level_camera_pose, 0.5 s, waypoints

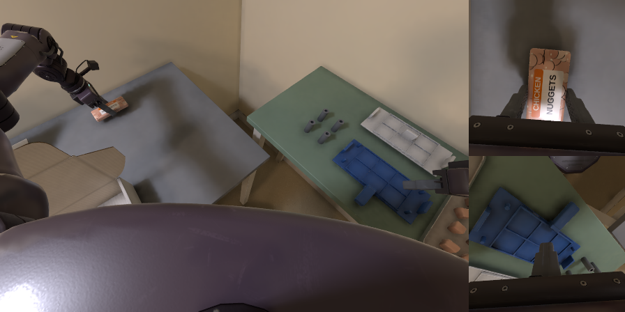R 434 420 132, -23 93 27, -97 -25 3, 0. L -505 545 494, 15 98 14, 66 0 -75, 57. Base. Camera 577, 0 89 45, 100 0 0
R609605283477593527403475503000 L374636374515598514566500425057 B500500500

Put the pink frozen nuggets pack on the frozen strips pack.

L374615373515598514566500425049
